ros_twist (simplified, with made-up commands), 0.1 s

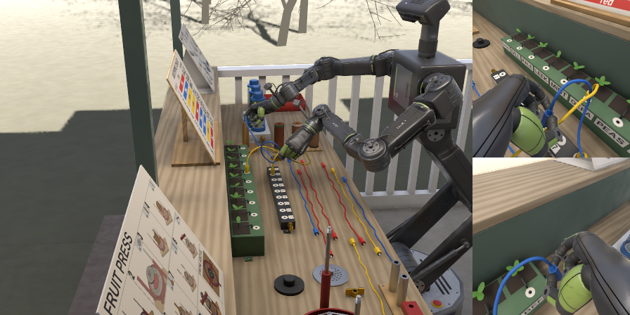R 667 -189 161, 50 32 -80, 54 -84 0, 1, tips 16 37 105, 19 61 107, 6 45 62, -10 44 56, -22 42 51. L 574 88 138, 56 -26 -78, -43 -90 -1, 1, tips 19 -36 105, 18 -59 108, 7 -45 63, -10 -43 55, -22 -42 51. Base. Camera 814 1810 886, -4 -92 -40, -100 5 -2

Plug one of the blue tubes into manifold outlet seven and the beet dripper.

right_twist: {linear: {x: -0.012, y: 0.040, z: -0.071}, angular: {x: 0.52, y: -0.76, z: -0.05}}
right_gripper: {position: 0.000}
right_thumb: {thumb_x: 0.000, thumb_y: 0.000, thumb_z: 0.000}
right_index: {index_x: 0.000, index_y: 0.000, index_z: 0.000}
right_middle: {middle_x: 0.000, middle_y: 0.000, middle_z: 0.000}
right_ring: {ring_x: 0.000, ring_y: 0.000, ring_z: 0.000}
right_little: {little_x: 0.000, little_y: 0.000, little_z: 0.000}
left_twist: {linear: {x: 0.044, y: -0.054, z: -0.112}, angular: {x: -0.26, y: -0.67, z: 0.20}}
left_gripper: {position: 0.000}
left_thumb: {thumb_x: 0.000, thumb_y: 0.011, thumb_z: 0.000}
left_index: {index_x: 0.000, index_y: -0.020, index_z: 0.000}
left_middle: {middle_x: 0.000, middle_y: 0.000, middle_z: 0.000}
left_ring: {ring_x: 0.000, ring_y: 0.000, ring_z: 0.000}
left_little: {little_x: 0.000, little_y: 0.000, little_z: 0.000}
cmd_vel: {linear: {x: 0.000, y: 0.000}, angular: {z: 0.00}}
